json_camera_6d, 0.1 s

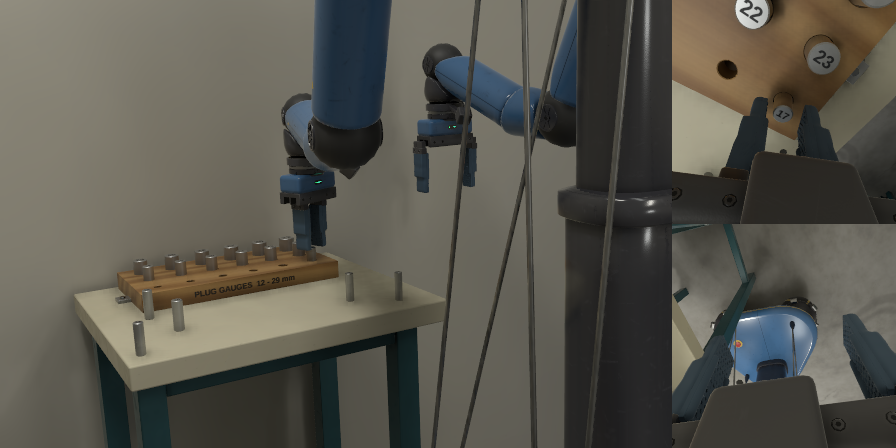R 210 -78 1492, 5 98 19, 90 -13 42, 94. L -44 30 1391, 5 98 19, 65 -18 74, 28. Base. Camera 358, -5 -98 -19
{"right": {"position": [0.210, -0.078, 1.492], "rotation": [-0.440, -0.149, 0.886, 0.896, -0.128, 0.424], "gripper": 0.094}, "left": {"position": [-0.044, 0.030, 1.391], "rotation": [-0.756, -0.089, 0.649, 0.653, -0.178, 0.736], "gripper": 0.028}, "base": [0.000, 0.000, 0.000]}

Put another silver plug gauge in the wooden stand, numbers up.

{"right": {"position": [0.210, -0.078, 1.492], "rotation": [-0.440, -0.149, 0.885, 0.896, -0.128, 0.424], "gripper": 0.094}, "left": {"position": [-0.050, 0.025, 1.381], "rotation": [-0.755, -0.087, 0.649, 0.653, -0.177, 0.736], "gripper": 0.028}, "base": [0.000, 0.000, 0.000]}
